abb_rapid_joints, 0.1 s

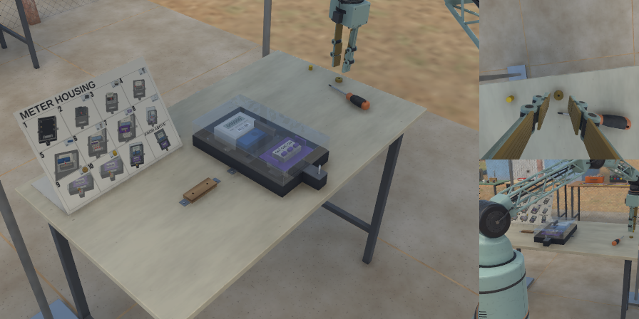R joints 31 67 48 1 66 -107, 932 -548 81, -1 1 -100, -97 26 1, 43. Torso joints 158. Camera 82 963 966, 52 -58 -62, -74 -67 0
MoveAbsJ [31.4,67.0,48.2,0.6,65.7,-106.5], vmax, fine, tool0;
g_MoveTo 43.2;
Set_torso [157.6];

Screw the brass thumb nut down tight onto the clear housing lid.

MoveAbsJ [31.2,67.9,49.4,0.0,62.8,-106.2], vmax, fine, tool0;
g_MoveTo 46.2;
